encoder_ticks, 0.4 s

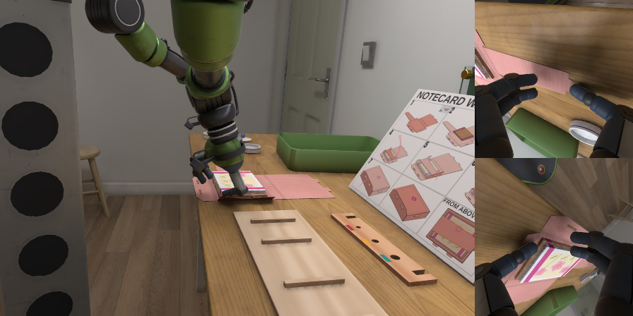R joints -55 -22 90 -23 -69 -35, 249 -22 26, 16 46 -87, -27 87 40, 45, tips 0 -32 130, 12 31 130, -12 30 130. L joints 14 2 66 -4 -46 -126, 465 256 14, 3 -46 -89, 51 77 -39, 44, tips 0 31 129, 12 -31 130, -12 -30 130. Torso joints 816. Base. Camera -198 -629 307, 62 74 -26, 78 -63 5
1428,1796,3067,1784,1264,1650,45,0,-32,130,12,31,130,-12,30,130,2206,2071,2795,2000,1525,611,44,0,31,129,12,-31,130,-12,-30,130,816,0,0,2048

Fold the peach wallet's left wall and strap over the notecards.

1432,1799,3031,1778,1296,1661,45,0,-31,130,12,30,130,-12,31,131,2206,2073,2788,2004,1527,609,48,0,34,131,12,-31,130,-12,-31,131,816,0,0,2048
